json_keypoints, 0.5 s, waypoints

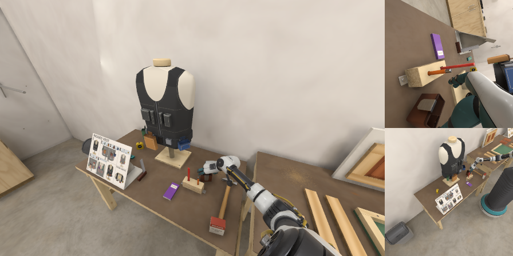R 489 -481 123, 42 -27 -87, 55 84 1, 96, tips 15 -13 123, 23 106 124, 7 106 125, -10 41 66, -21 40 59. Base. Head -35 30. Camera 69 -58 816, 71 -50 -51, -57 -82 0
{"arm": {"points": [438.1, -448.9, 227.3, 456.9, -529.8, 123.1, 520.5, -432.9, 123.8], "thumb": [14.6, -12.5, 122.8], "index": [23.5, 105.9, 124.2], "middle": [6.6, 106.5, 125.3], "ring": [-9.8, 40.7, 65.6], "little": [-21.0, 39.6, 59.3]}, "base": [0.0, 0.0, 0.000], "head": [-0.611, 0.522]}

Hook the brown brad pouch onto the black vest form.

{"arm": {"points": [461.7, -464.5, 181.7, 479.8, -545.5, 77.4, 544.3, -449.1, 78.2], "thumb": [14.6, -11.5, 122.8], "index": [23.4, 105.4, 123.9], "middle": [6.6, 105.5, 125.3], "ring": [-9.9, 40.7, 65.2], "little": [-20.8, 39.6, 59.5]}, "base": [-0.1, -0.1, 0.000], "head": [-0.613, 0.523]}
